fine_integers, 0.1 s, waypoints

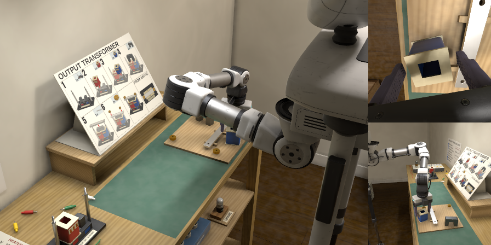R 558 -363 66, 1 0 -100, 96 27 0, 78. Base. Camera 16 1046 1016, 40 -75 -52, -88 -47 0
55760,-36304,6597,18935,24970,-1,7768,0,0,0

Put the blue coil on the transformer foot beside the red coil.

55780,-36341,6042,18922,24963,1,7768,16,-28,-4
